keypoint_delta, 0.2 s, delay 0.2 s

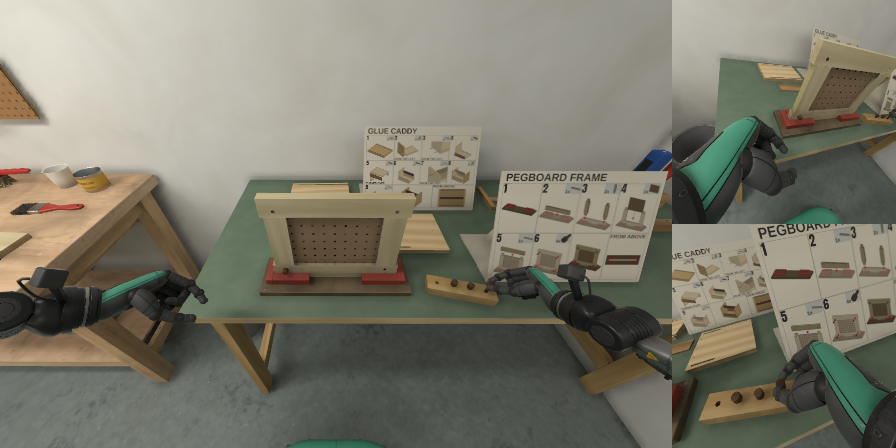R 390 495 340, -57 72 41, 59 0 81, 2, tips 15 35 124, 16 61 125, 6 44 66, -10 41 58, -21 41 53. L -270 418 234, 75 66 -11, -6 -10 -99, 14, tips 15 -26 124, 15 -67 125, 7 -43 75, -10 -40 66, -22 -39 59. Base. Head 0 39. Camera 557, 0 66 75, 100 0 0

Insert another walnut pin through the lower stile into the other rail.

R490478488469455520465459512t501507497i501492498m500500497r500501498l500500499 L518502507505494497504497497t500500500i500500500m500500500r500500499l501499499 B500500500 E500500
